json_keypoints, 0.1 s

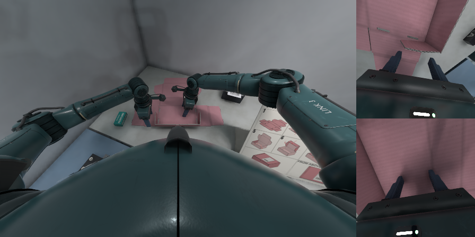R 534 -36 16, 0 20 -98, 100 2 0, 66. L 448 151 53, 0 0 -100, -100 -2 0, 70. Base. Head 0 56. Camera 97 0 569, 56 0 -83, 0 -100 0
{"right": {"points": [534.4, -59.8, 133.9, 491.3, -36.4, 16.2, 577.2, -34.9, 16.4]}, "left": {"points": [448.6, 151.3, 172.7, 403.3, 150.0, 52.8, 493.4, 152.2, 52.5]}, "base": [0.0, 0.0, 0.000], "head": [0.000, 0.977]}

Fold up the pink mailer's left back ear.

{"right": {"points": [533.5, -60.0, 117.0, 491.5, -36.1, -0.9, 576.8, -34.8, -0.1]}, "left": {"points": [479.9, 169.6, 173.0, 453.7, 165.2, 53.1, 504.6, 174.5, 52.8]}, "base": [0.1, 0.1, 0.000]}
